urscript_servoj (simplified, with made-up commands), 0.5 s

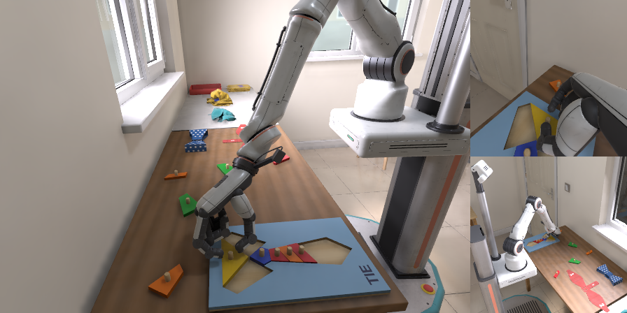R joints -33 47 105 -33 -22 69, 573 450 29, -15 42 -90, 94 33 0, 14, tips 24 40 156, 25 89 157, 10 63 94, -14 59 83, -31 57 75. Torso joints 535. Base. Camera 540 867 476, 2 -90 -43, -100 -1 -4
servoj([-0.5752, 0.8175, 1.8364, -0.5693, -0.3896, 1.2130])
rq_move(229)
set_thumb([0.024, 0.040, 0.156])
set_index([0.025, 0.089, 0.157])
set_middle([0.010, 0.063, 0.094])
set_ring([-0.014, 0.059, 0.083])
set_little([-0.031, 0.057, 0.075])
set_torso([0.535])
set_base([0.000, 0.000, 0.0000])

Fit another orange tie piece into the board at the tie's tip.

servoj([-0.6206, 0.7438, 1.8351, -0.1328, -0.2525, 0.9049])
set_thumb([0.024, 0.041, 0.155])
set_index([0.025, 0.092, 0.157])
set_middle([0.008, 0.062, 0.105])
set_ring([-0.014, 0.058, 0.093])
set_little([-0.030, 0.056, 0.081])
